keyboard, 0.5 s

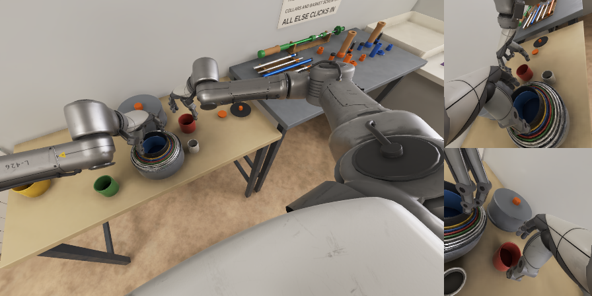R -150 529 537, -1 100 0, -85 -1 53, 81, tips 11 3 134, 25 99 135, 7 100 135, -11 43 72. L -237 493 377, -1 100 3, -31 2 -95, 91, tips 10 2 134, 26 -105 135, 7 -105 135, -11 -45 64. Base. Camera 624, 0 82 57, 100 0 0

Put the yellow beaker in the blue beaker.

L> a29 r20 s9 q1 x1 middle 0 2 0 ring 0 0 3
